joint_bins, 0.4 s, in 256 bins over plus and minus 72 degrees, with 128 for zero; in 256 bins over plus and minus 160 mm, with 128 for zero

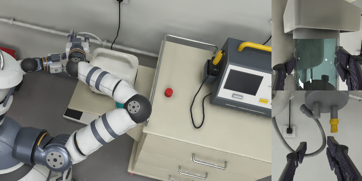R joints 145 51 63 130 -135 -51 85, 490 -120 342, 89 30 -35, -31 95 0, 44. L joints 64 25 115 101 -138 -23 15, 493 -105 166, 51 -84 -17, 86 52 0, 77. Torso joints 428. Camera -163 -435 1132, 50 3 -86, 21 -97 9

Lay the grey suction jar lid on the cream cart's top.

127 151 119 133 126 160 103 63 128 128 128 128 128 128 128 128 128
